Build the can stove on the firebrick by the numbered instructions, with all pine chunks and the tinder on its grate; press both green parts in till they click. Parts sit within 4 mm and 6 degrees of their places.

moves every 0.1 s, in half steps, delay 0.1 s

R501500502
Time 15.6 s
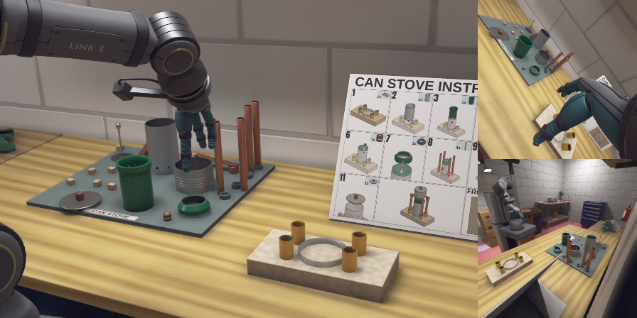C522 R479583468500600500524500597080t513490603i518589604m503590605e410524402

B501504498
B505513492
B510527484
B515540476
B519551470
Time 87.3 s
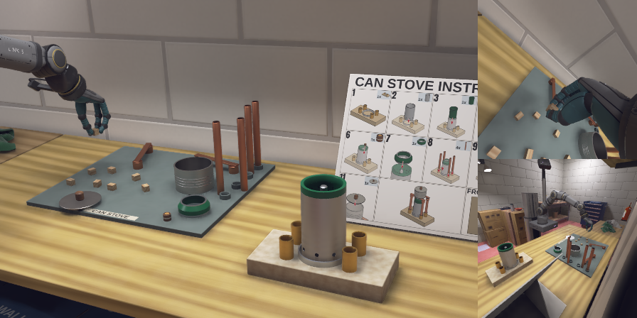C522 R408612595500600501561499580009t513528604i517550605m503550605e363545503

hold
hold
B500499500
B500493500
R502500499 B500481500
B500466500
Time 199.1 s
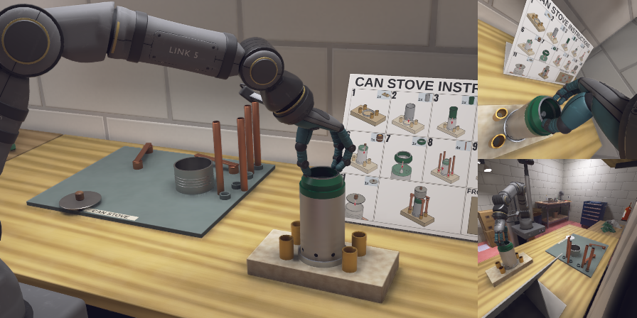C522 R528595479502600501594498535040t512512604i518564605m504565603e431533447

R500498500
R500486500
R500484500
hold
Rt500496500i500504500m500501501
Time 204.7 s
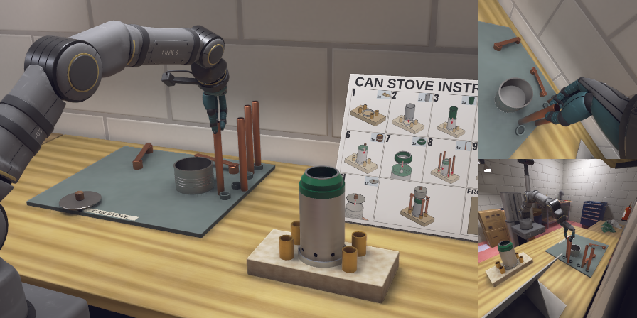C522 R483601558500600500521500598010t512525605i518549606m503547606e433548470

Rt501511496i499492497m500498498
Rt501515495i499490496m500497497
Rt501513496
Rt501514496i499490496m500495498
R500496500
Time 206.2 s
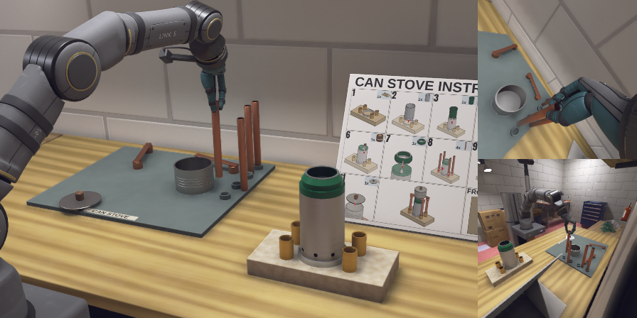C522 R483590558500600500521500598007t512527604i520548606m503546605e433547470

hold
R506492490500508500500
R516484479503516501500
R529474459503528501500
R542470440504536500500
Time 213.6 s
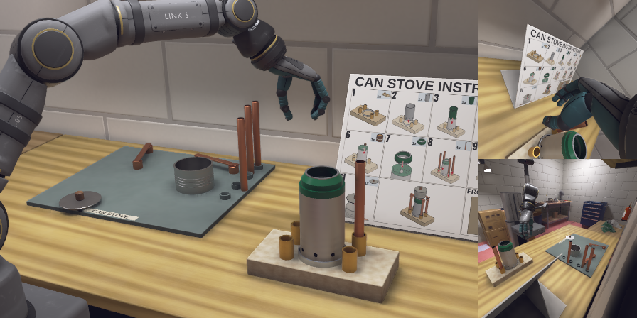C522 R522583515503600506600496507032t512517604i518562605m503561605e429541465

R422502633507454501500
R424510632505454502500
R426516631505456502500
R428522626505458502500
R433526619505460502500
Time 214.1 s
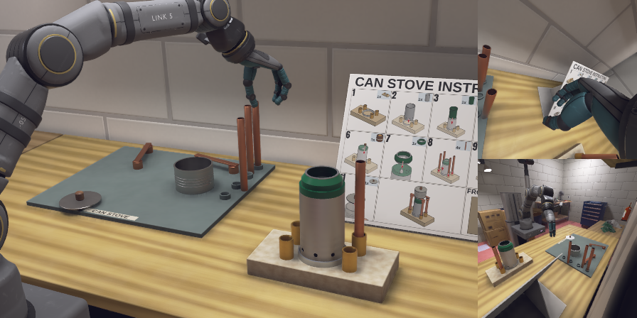C522 R507583541500600510593496536032t512517604i518562605m503561605e427544470

R444528596505466502500
R459528571505474502500
R476520543
R490512520503492501500
hold
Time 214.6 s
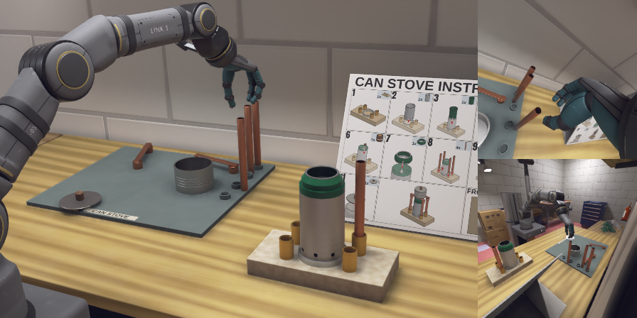C522 R496588559497599512583496555032t512517604i518562605m503561605e429550475

hold
hold
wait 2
R500514500
R501530502501500497500
R500546504
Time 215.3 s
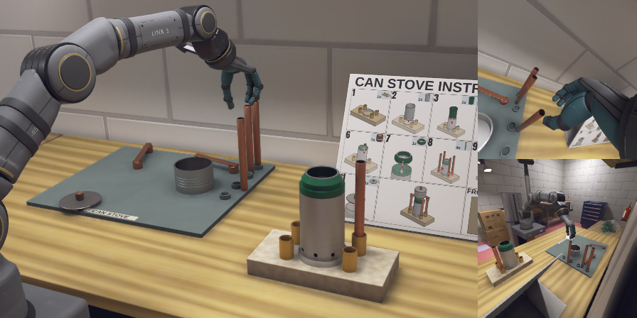C522 R496589561497599513583495556032t512517604i518562605m503561605e429551476

R499552507t500503500i500497500m500498500
R499552507t500505500i500495500m500495500
R498548505t500505500i500495500
R499534503t500505500i500495500m500495500
Rt500504500i500495500m500495500
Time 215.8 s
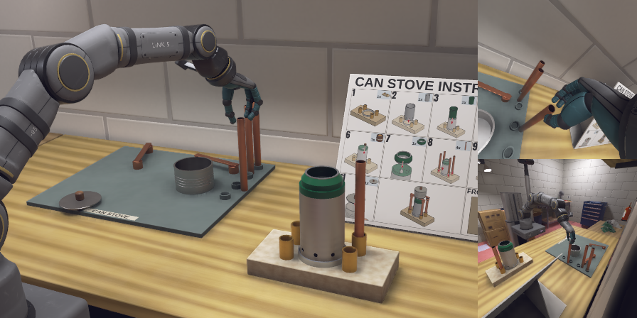C522 R496599562498599513583494556024t513521604i518558605m503557605e428551477

Rt500504500i500495500m500495500
Rt500504500i500495500m500495500
Rt500504500i500495500m500495500
Rt500504500i500494500m500495500
Rt500499500i500499500m500495500
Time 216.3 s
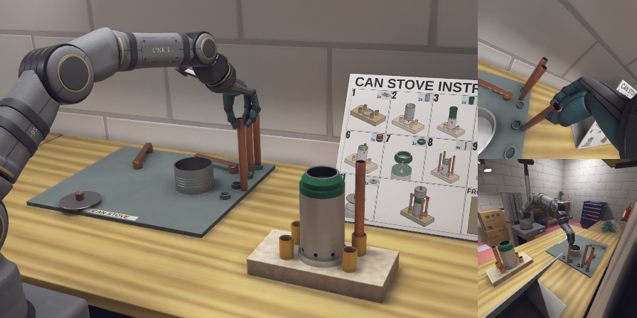C522 R496601562498599513582494556012t513526605i518551606m503550605e428552477

Ri500500499m500495500
Rt501506498i500495498m500500499
Rt501514497i500491498m501500499
Rt501516495i499490497m501499498
Rt501514496m501497499
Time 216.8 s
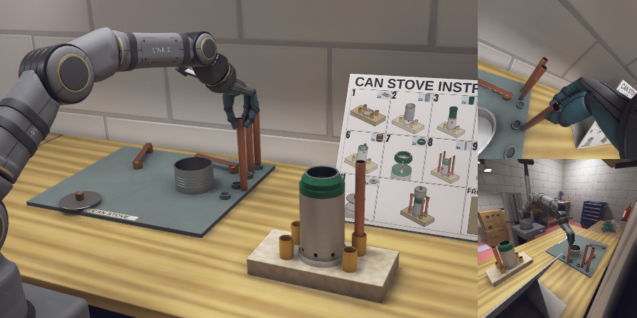C522 R496601562498599513582494556009t513526605i518549606m503547605e428552477

R502496499t501512496i499489496m500496498
R502486499
R502472499t502513496
R500456500
R500444500
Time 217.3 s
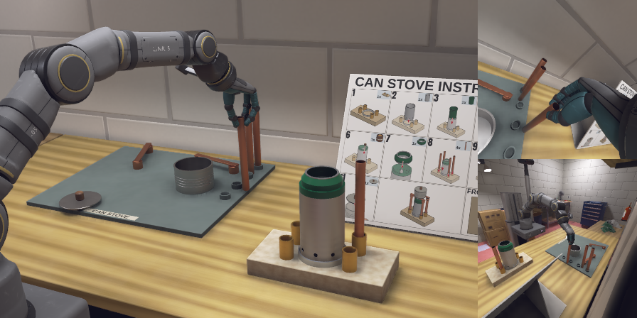C522 R496600562498599513583494556008t512527604i518549606m503547605e428552477

R500444500t503515496i499489496
R500452500t503516494i498488495m500496498
R500468500t503517494i498487495m500495498
hold
hold
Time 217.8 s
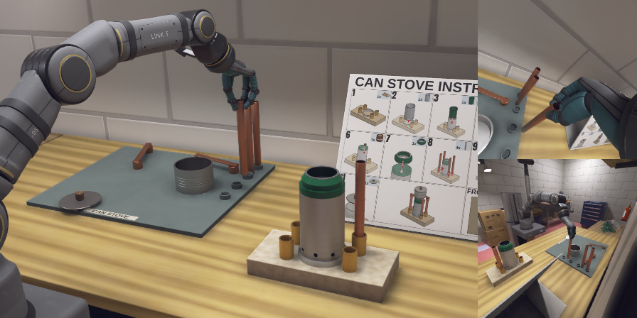C522 R496591562498599513583494556008t512527604i517549606m503547605e429552477

Rm501496498
hold
hold
R504488480498500501500
R507478459
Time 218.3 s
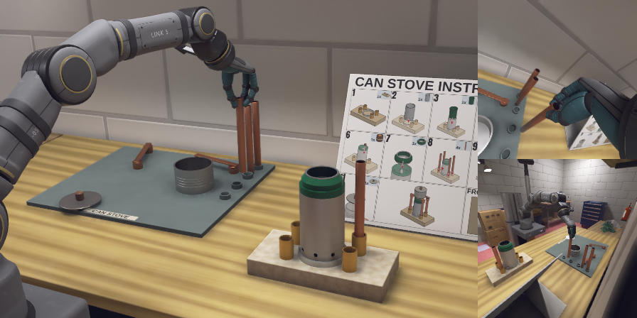C522 R496590562498599513583494556008t513527605i517549606m503547605e429552477

R514468422495500503500
R519462393495502503500
R521462368493502503500
R522462356492502502500
R520464348492502502500
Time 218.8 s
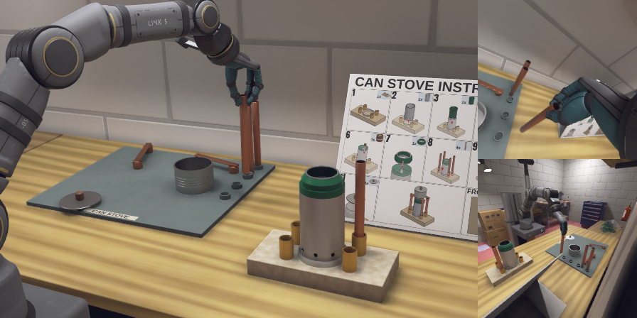C522 R498585548497599511583497556008t513527605i517549606m503547605e427542468

R518464349492502502500
R517466347495504503500
R517466347495504503500
R522466347496504502500
R526468347496504502500
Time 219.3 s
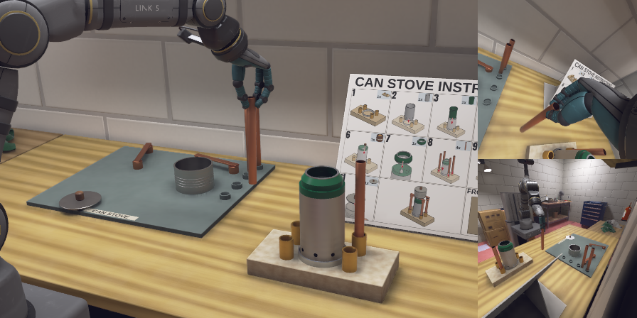C522 R502578519496600507584500554008t513527605i517549606m503547605e421530451

R531470347498506501500
R533472348500506500500
R539474350502508499500
R546478351503508501500t501517494i499486494
R556484355504508500500
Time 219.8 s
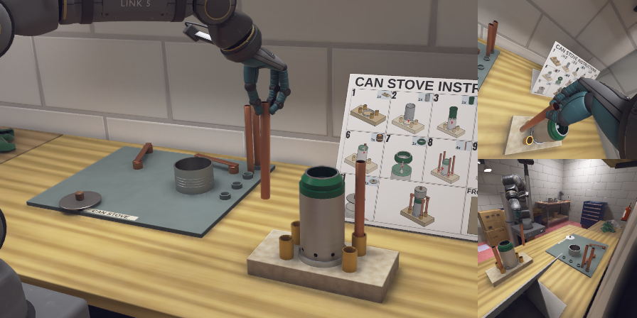C522 R507572489496600507586500552008t513527605i517549606m504547605e416526440

R569492362506508499500
R589508386505510497500
R607526413507510497500
R615548458507510497500m500497499
R609564496507510497500
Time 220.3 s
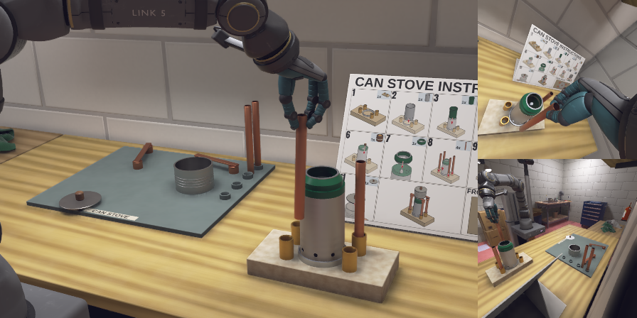C522 R521571465497599511589498546008t513527605i516549606m503547605e423528438

R585568519
R557560526505506496500
R529540519
hold
hold
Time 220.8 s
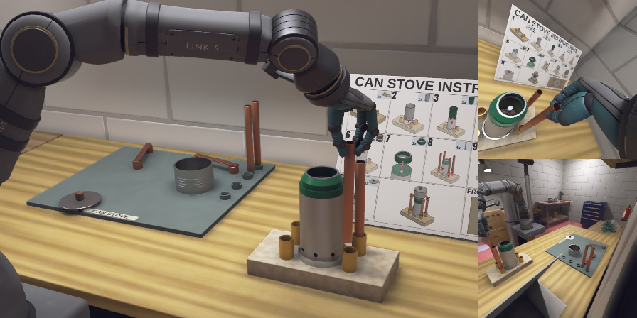C522 R537583465499599514591495542008t512528604i516549606m503547605e437535441

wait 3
R500500500
hold
hold
R500506500
R500510500
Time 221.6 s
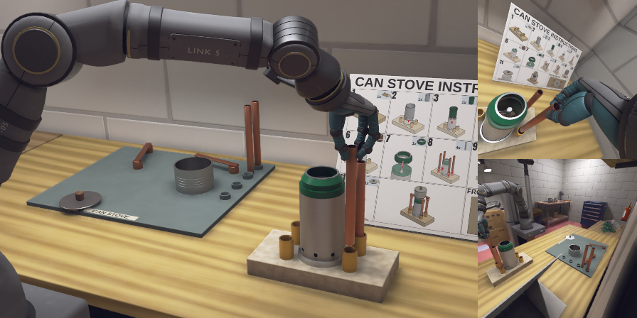C522 R538584466500599515591494542008t512527604i516549606m503547605e437535441

R500514500e503504507
R500516500
R500516500
R500514500
R500510500
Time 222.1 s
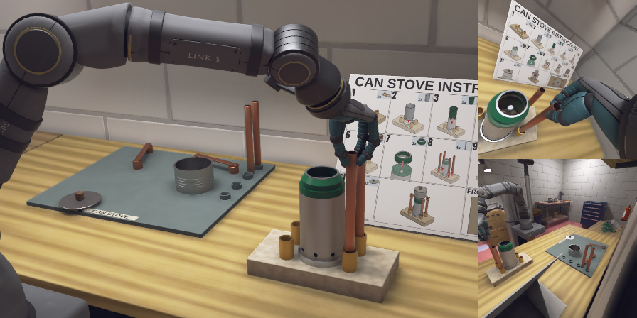C522 R538587466500599515591494542008t512527604i516549606m503547605e437536442

hold
hold
hold
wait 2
Rt501516494i501485494
hold
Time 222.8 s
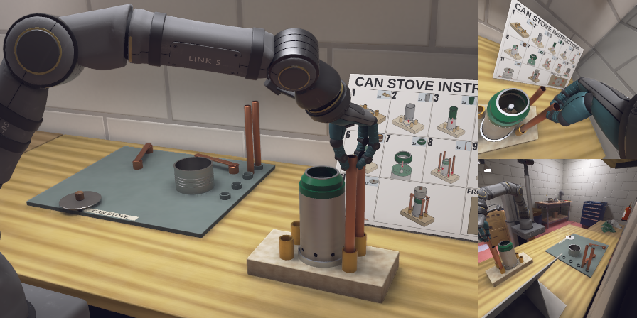C522 R538588466500599515591494542008t512527604i516549606m503547605e437536442

hold
R498508505t503516495i498487495
R497518508497500499500
R497530508
R498536505
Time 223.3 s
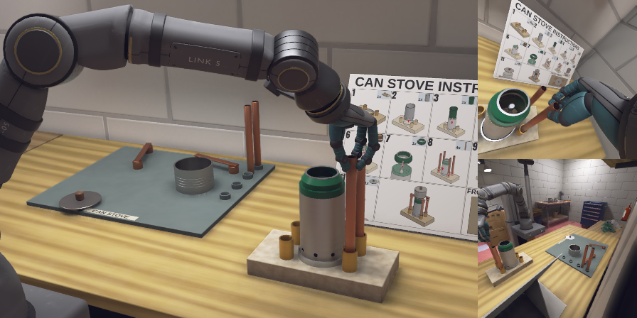C522 R537589466500599515591494542007t510528604i520548606m503547605e437536442

R499536503t506515495m500496498
R500530500t504512497i497490497m500497499
R500520500t501504499i499497499m500499500
Rt499500500i500500499m500501500
Rt499499500i501501500m500502500
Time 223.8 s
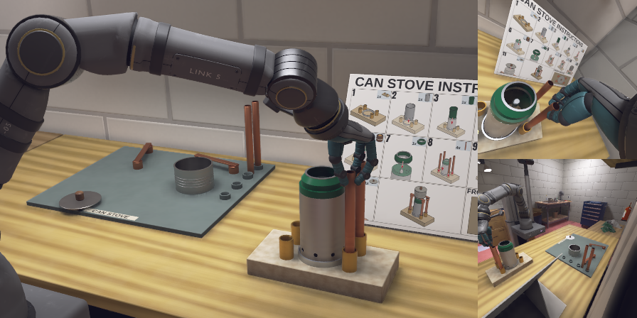C522 R537595466501599514591494542008t511528605i520549606m503547605e437536443

Rt500498500i501501500m500502500
Rt500498500i500502500m500503500
Rt500494500i500506499m500507500
Rt501493500i499509500m500509500
Rt502495500i498507500
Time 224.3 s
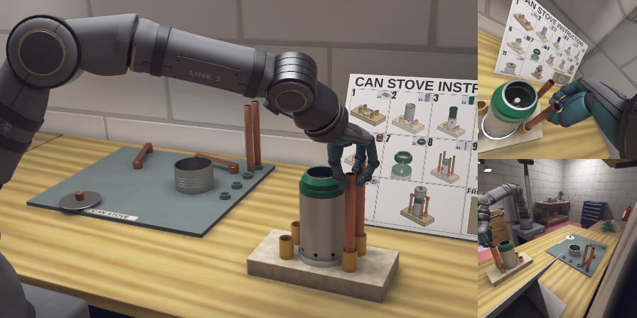C522 R537596466501599514591494542015t510524605i521552606m503552605e438536443

Rt502498500m501504500
Ri498501500
Rt501500500
hold
hold
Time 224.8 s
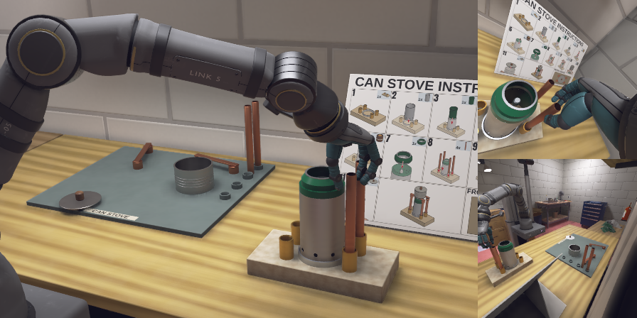C522 R537596466501599514591494542027t512520605i518559606m504559605e438536443

hold
hold
R500480500
R495462504
R473448522508508503500
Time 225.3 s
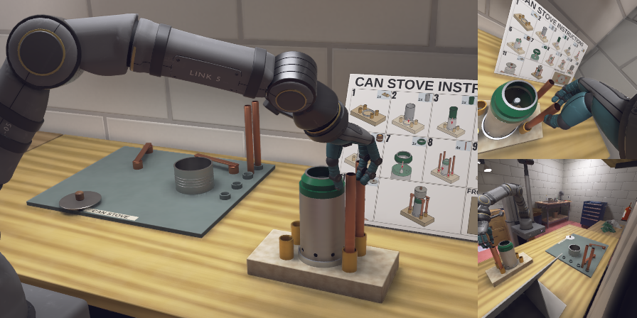C522 R537595466501599514591494542027t512520605i518559606m504559605e437536443

R443450543515518504500t500498500i500502500m500502500
R416458565523528507500t500497500m500503500
R399468580528532507500
R392476588529534506500
R391482595531532505500
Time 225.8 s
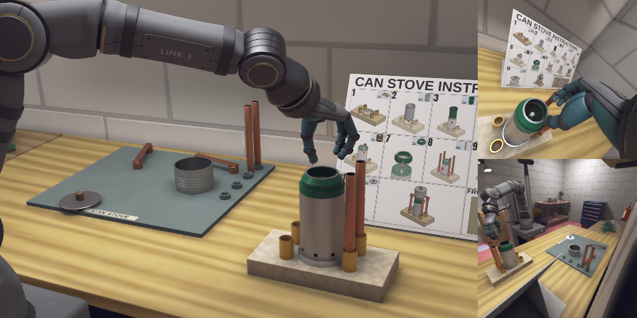C522 R527586475501597523595492530031t512517605i518561606m504561605e426530442

R395486600531532505500
R400490606530532503500
R408496613530530503500
R417500622532530502500
R429504628531528500500
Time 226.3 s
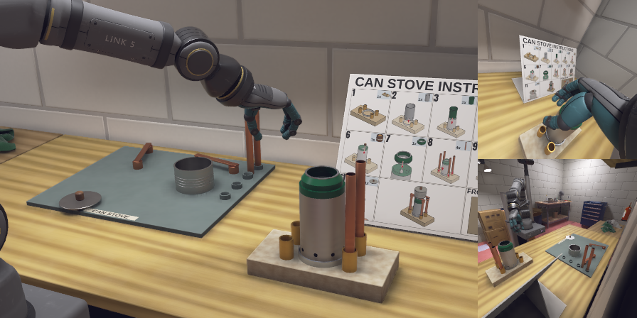C522 R507584494505591541599491507032t512517605i518561606m504562605e411525437

R439508636531526500500
R452512639531524500500
R464516642531524500500
R476518643530524499500
R484520646529522499500
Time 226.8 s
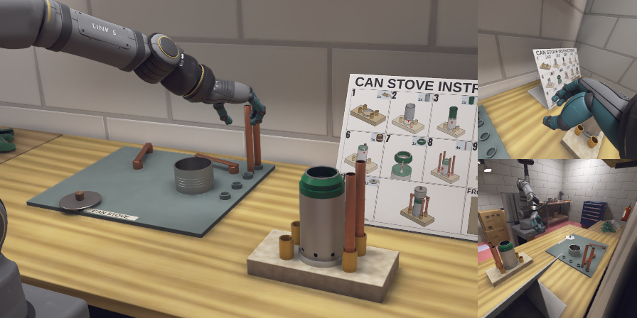C522 R495585520513581557599492488032t512517605i518561606m504562605e410526443

R490522645529520499500
R495522647529520499500
R499524645529520499500
R503526645529518499500
R505528640528516498500
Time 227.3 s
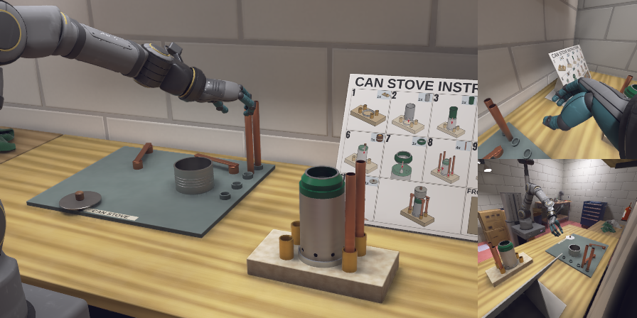C522 R494589548523570568596495473032t512517605i518561606m504562605e411534464

R509528629526516499500
R508526605521512498500
R509522578517510498500
R507514546
hold
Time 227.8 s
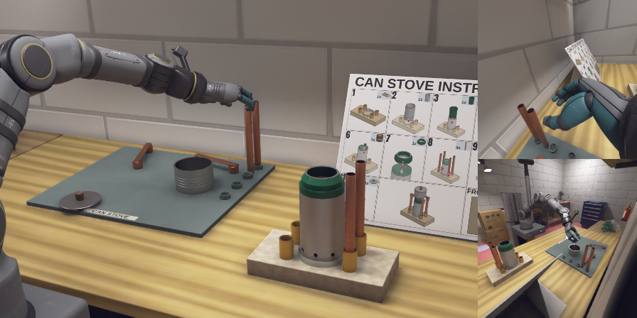C522 R495594572530559575593499463032t512517605i518561606m504562605e413550482

hold
hold
hold
R502500499
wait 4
R503498496
hold
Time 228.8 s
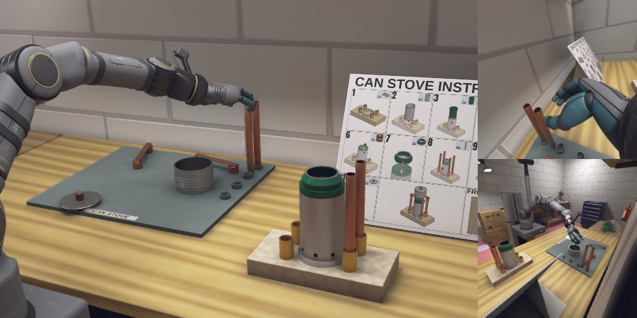C522 R495595575531556576593500462032t512517605i518561606m504562605e414554484

hold
hold
hold
R506508513502500499500
R511518523
R517528536
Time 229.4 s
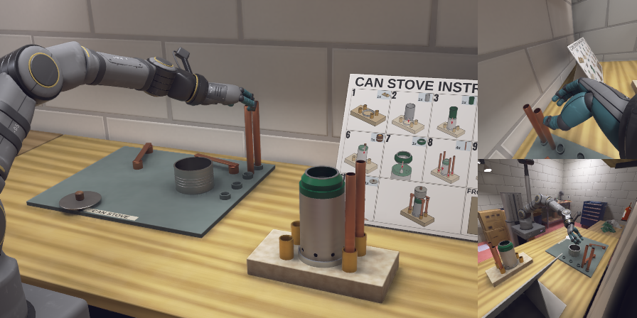C522 R496595576532556576593500462032t512517605i518561606m504562605e414554484

R520532541t500504500i500495500m500497500
R519530540t500506500i500493500m500495500
R515526535t500506500i500493500m500495500
R511518523503500501500t500505500i500493500m500495500
Rt500505500i500493500m500495500
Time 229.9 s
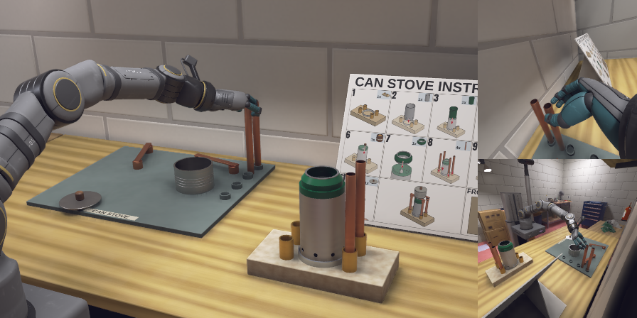C522 R499601583532556577592500462021t512522605i518554606m504557605e420565488

Rt500504500i500493499m500495500
Rt500505500i500492499m500495500
R500500500500500500500t500500499i500498499m500494500
Rt500500499m500494499
Rm500494499
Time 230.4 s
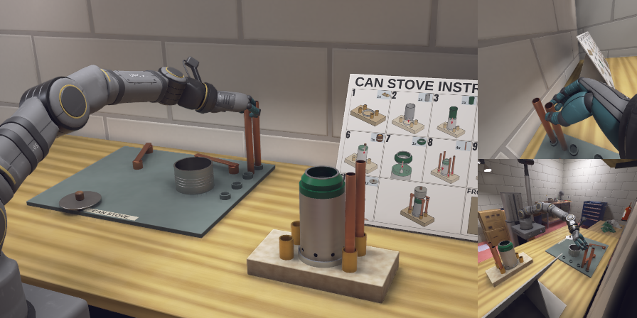C522 R500602584532555577592500462013t512524605i518549606m504549606e422568489

Rt500502500i499498500m500500499
Rt501509498i499494498m500499499
Rt502516496i499491497m500498499
Rt502519494i499488495m500495498
Rt502517494
R502496499
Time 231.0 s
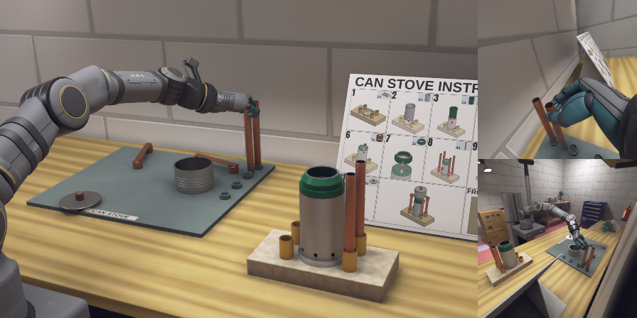C522 R499602584532555577592500462009t513525604i517548606m503547605e422568489

R502486499
R502472499t501516495
R502454499
R501444497
R501442497
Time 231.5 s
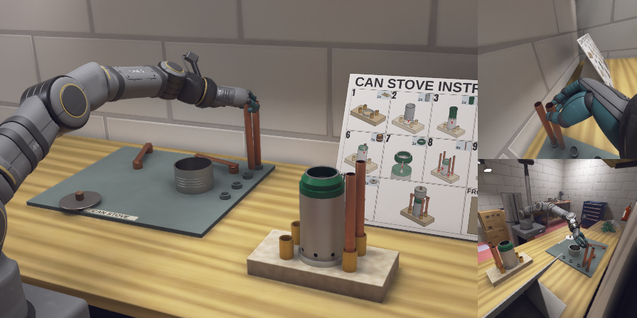C522 R500598584532556577592500462009t512525604i517548605m503547605e422567489

R499452498
R500470500
R500482500
hold
hold
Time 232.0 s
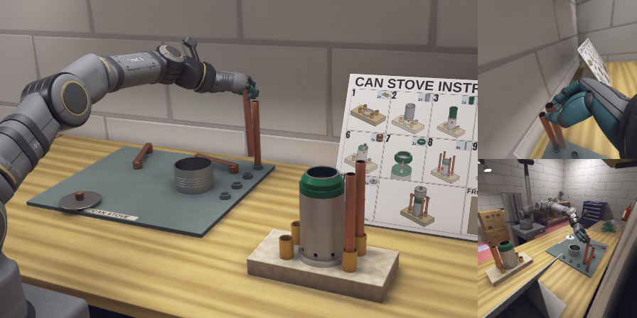C522 R499591584532556577592500462009t512525604i517548605m503547605e423565487

R502498499
hold
hold
R499486485498498501500
R498472468497498504500
R496454437495494504500
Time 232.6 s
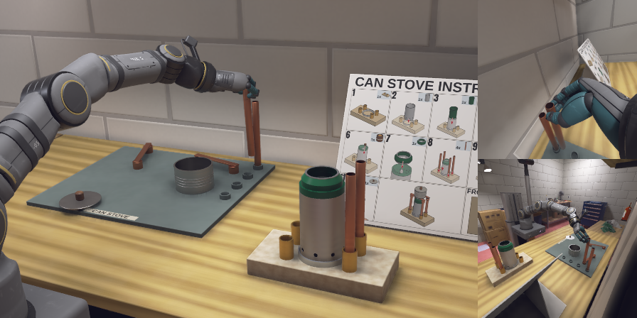C522 R500590584531556577593500462009t512525604i517548605m503547605e423565487

R494444410493492508500
R493438385491488509500
R494438372491486509500
R495442365491482509500
R497448361492478506500
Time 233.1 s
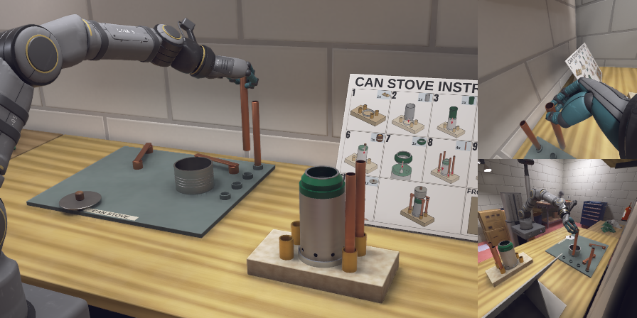C522 R498579565524560576595503468009t512525604i517548605m503547605e418544475

R503454359492474506500
R509460358494470505500
R516468363495468504500
R524476371496466502500
R531486381498464501500
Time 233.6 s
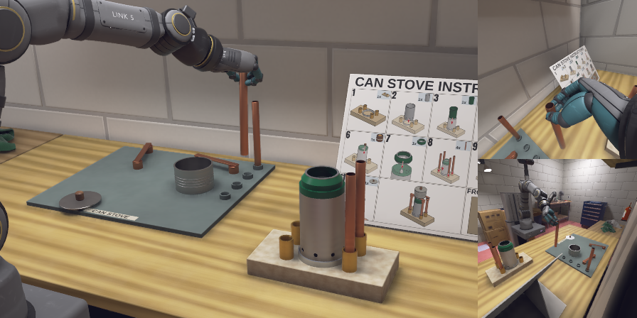C522 R499572538507564576599506486009t512525604i517548605m503547605e416529451

R537496389499462498500
R543502395502460499500
R548508397504458498500
R554514396505454497500
R558520399508452498500e572522452
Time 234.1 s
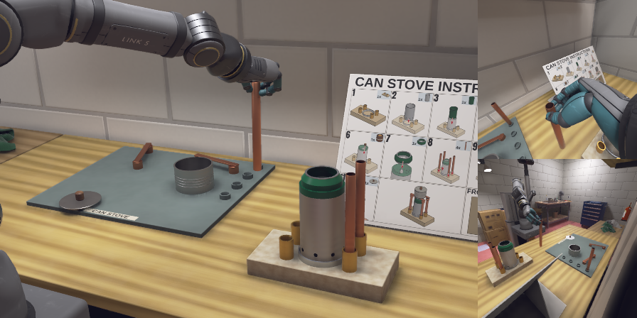C522 R505572517488564576599506511009t512525604i517548605m503547605e419527437

R557526401510450497500e586532452
R557530406510450497500e595544449
R555534411510450497500
R550538420509452500500
R546542429507456501500
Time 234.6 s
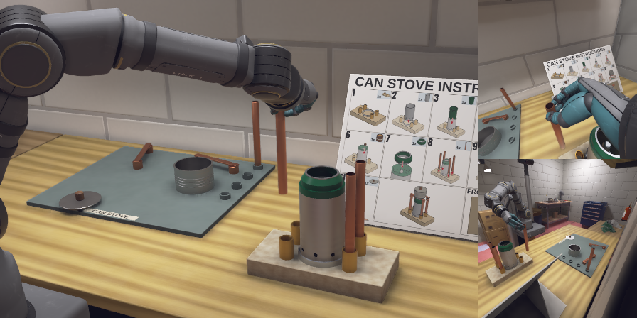C522 R515577499464560571590504543009t512525604i517548605m503547605e435533428

R534542446505464502500
R522540463503476501500
R511528481
R504516494500494500500
hold
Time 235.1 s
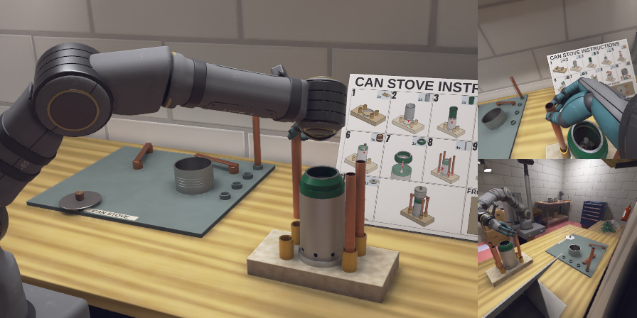C522 R520584490450558565580503560009t512525604i517548605m503547605e449544424

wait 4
R500498500
R500500500
R500506500
R498512501
R498518501
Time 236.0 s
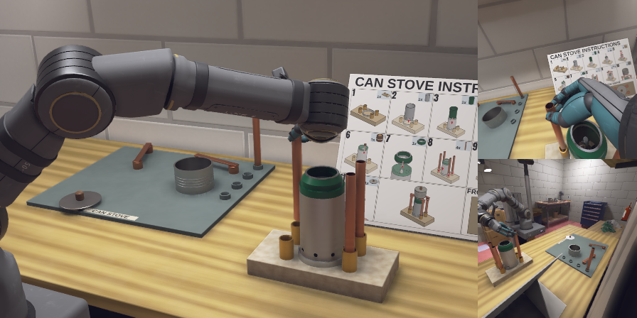C522 R520585490450558564580503560009t512525604i517548605m503547605e449545424

R499520503
R501522502
R502526504
R501532502498500501500
R501538502
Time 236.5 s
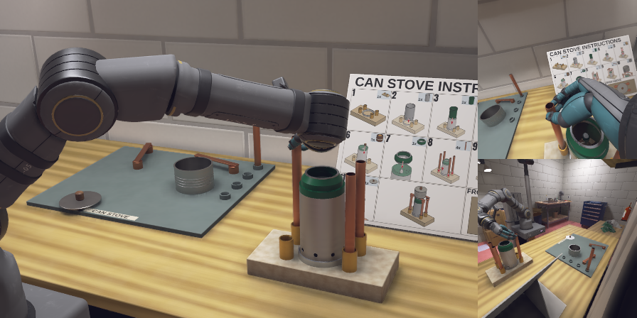C522 R520589490450558564580503560009t512525604i517548605m503547605e450546424

R501538502
R499534503t501513497i500491497m500497499
R499522503t500504499i500497499m500499500
Rt500499500i500501500m500501500
Rt500499500m500501500
